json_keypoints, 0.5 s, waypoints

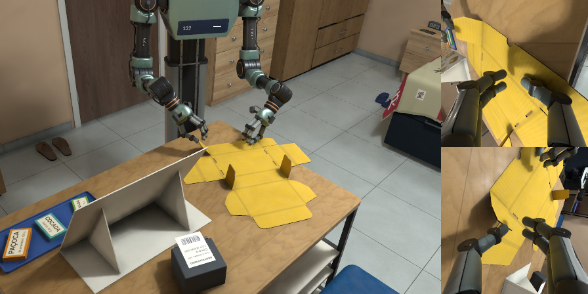R 524 -147 77, 47 51 -72, 47 55 69, 22, tips 0 -19 144, 12 21 147, -12 21 147. L 526 69 29, 28 -65 -70, -25 66 -71, 23, tips 0 19 144, 12 -21 147, -12 -21 147. Base. Camera 1807 -626 955, -76 34 -56, 36 93 7
{"right": {"points": [467.7, -208.8, 163.4, 513.9, -158.7, 62.5, 533.5, -135.7, 91.7], "thumb": [0.0, -18.6, 144.0], "index": [11.5, 20.6, 146.8], "middle": [-11.5, 20.6, 146.8]}, "left": {"points": [492.4, 147.7, 113.2, 520.1, 83.3, 13.4, 531.0, 55.0, 44.0], "thumb": [0.0, 19.3, 144.2], "index": [11.5, -21.0, 146.8], "middle": [-11.5, -21.0, 146.8]}, "base": [0.0, 0.0, 0.000]}

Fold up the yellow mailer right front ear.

{"right": {"points": [493.8, -151.5, 151.7, 523.8, -88.6, 51.6, 537.2, -60.8, 82.6], "thumb": [0.0, -19.7, 145.4], "index": [11.5, 20.9, 146.9], "middle": [-11.5, 20.9, 146.9]}, "left": {"points": [491.6, 148.3, 99.7, 513.8, 93.8, -11.1, 533.6, 46.0, 40.5], "thumb": [0.0, 49.4, 148.7], "index": [11.5, -21.1, 146.8], "middle": [-11.5, -21.1, 146.8]}, "base": [-0.1, -0.1, 0.000]}
